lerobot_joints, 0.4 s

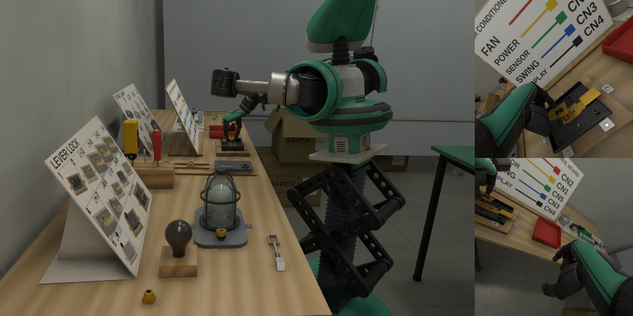R joints -34 116 35 108 102 -38 4, 539 -268 158, 1 0 -100, 87 49 1, 34, tips 15 13 125, 15 80 126, 6 44 74, -10 40 66, -21 39 59. L joints 100 24 -103 102 57 -96 120, 513 59 72, -1 0 -100, -77 -63 1, 12, tips 15 -28 125, 15 -66 126, 6 -43 68, -10 -41 60, -21 -40 55. Torso joints 224. Base. Camera -545 1264 488, 61 -73 -31, -76 -65 4
{"right_j1.pos": -33.8, "right_j2.pos": 115.9, "right_j3.pos": 35.2, "right_j4.pos": 107.6, "right_j5.pos": 102.3, "right_j6.pos": -37.6, "right_j7.pos": 4.2, "right_grip.pos": 36, "right_thumb_x.pos": 15.5, "right_thumb_y.pos": 12.7, "right_thumb_z.pos": 124.7, "right_index_x.pos": 15.0, "right_index_y.pos": 79.8, "right_index_z.pos": 125.6, "right_middle_x.pos": 6.1, "right_middle_y.pos": 43.8, "right_middle_z.pos": 74.0, "right_ring_x.pos": -9.6, "right_ring_y.pos": 40.3, "right_ring_z.pos": 66.0, "right_little_x.pos": -21.2, "right_little_y.pos": 38.7, "right_little_z.pos": 59.2, "left_j1.pos": 100.1, "left_j2.pos": 23.7, "left_j3.pos": -103.4, "left_j4.pos": 102.3, "left_j5.pos": 56.8, "left_j6.pos": -95.6, "left_j7.pos": 119.8, "left_grip.pos": 12, "left_thumb_x.pos": 15.1, "left_thumb_y.pos": -27.9, "left_thumb_z.pos": 124.6, "left_index_x.pos": 15.2, "left_index_y.pos": -65.8, "left_index_z.pos": 126.0, "left_middle_x.pos": 6.3, "left_middle_y.pos": -43.4, "left_middle_z.pos": 67.7, "left_ring_x.pos": -10.3, "left_ring_y.pos": -40.7, "left_ring_z.pos": 60.4, "left_little_x.pos": -21.2, "left_little_y.pos": -39.9, "left_little_z.pos": 54.7, "t1.pos": 223.7, "forward.pos": 0.0, "left.pos": 0.0, "turn_left.pos": 0.0}

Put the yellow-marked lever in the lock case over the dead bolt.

{"right_j1.pos": -33.8, "right_j2.pos": 115.9, "right_j3.pos": 35.2, "right_j4.pos": 107.7, "right_j5.pos": 102.2, "right_j6.pos": -37.6, "right_j7.pos": 4.2, "right_grip.pos": 36, "right_thumb_x.pos": 15.4, "right_thumb_y.pos": 12.8, "right_thumb_z.pos": 124.7, "right_index_x.pos": 15.9, "right_index_y.pos": 80.5, "right_index_z.pos": 125.6, "right_middle_x.pos": 6.1, "right_middle_y.pos": 43.9, "right_middle_z.pos": 74.1, "right_ring_x.pos": -9.7, "right_ring_y.pos": 40.4, "right_ring_z.pos": 65.4, "right_little_x.pos": -21.0, "right_little_y.pos": 38.7, "right_little_z.pos": 58.9, "left_j1.pos": 97.5, "left_j2.pos": 19.0, "left_j3.pos": -103.2, "left_j4.pos": 96.5, "left_j5.pos": 56.9, "left_j6.pos": -97.7, "left_j7.pos": 123.8, "left_grip.pos": 0, "left_thumb_x.pos": 15.9, "left_thumb_y.pos": -33.1, "left_thumb_z.pos": 123.5, "left_index_x.pos": 15.3, "left_index_y.pos": -61.0, "left_index_z.pos": 124.8, "left_middle_x.pos": 6.3, "left_middle_y.pos": -43.4, "left_middle_z.pos": 67.6, "left_ring_x.pos": -10.5, "left_ring_y.pos": -41.0, "left_ring_z.pos": 60.4, "left_little_x.pos": -20.3, "left_little_y.pos": -39.3, "left_little_z.pos": 55.0, "t1.pos": 223.7, "forward.pos": 0.0, "left.pos": 0.1, "turn_left.pos": 0.0}
